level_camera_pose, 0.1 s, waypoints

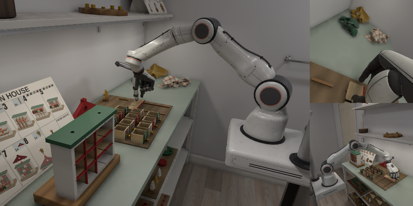R -58 517 1355, -4 100 2, 45 0 89, 23, tips 21 36 177, 22 98 178, 8 62 105, -14 57 94, -30 56 85. Base. Camera 1427, 3 38 92, 100 -7 0
R485629589496600502545500589023t500500500i500500500m500500500r500500500l500500500 B500500500

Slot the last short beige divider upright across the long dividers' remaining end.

R486632589496600502545500589023t500499500i500499500r500501499
